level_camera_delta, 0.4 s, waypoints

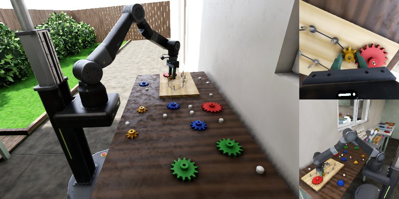R 138 442 1229, -8 100 -4, -40 0 92, 43. Base. Camera 490, -4 46 89, 100 8 0

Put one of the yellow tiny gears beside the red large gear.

R498467475501505500501 B500500500
